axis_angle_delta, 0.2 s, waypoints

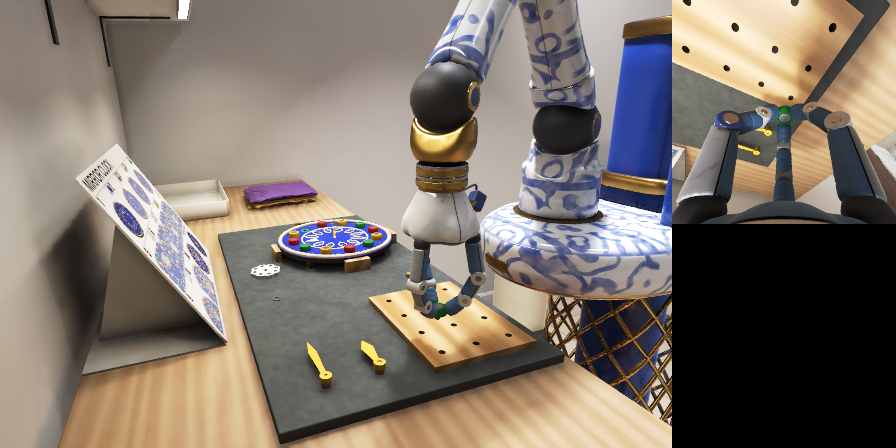R 462 216 910, 1 1 -100, 6 100 1, 15, tips 0 -15 146, 13 9 146, -14 8 146. Base. Camera 741 656 1176, -30 -91 -29, -94 33 -4

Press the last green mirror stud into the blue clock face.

position: 0.4 -4.7 2.3; rotation: -0.58 0.81 -0.10 0.2; gripper: 0.1; thumb: 0.0 1.6 -0.8; index: -1.9 -1.3 -1.2; middle: 1.9 -1.1 -1.2
base: 0.0 0.0 0.0
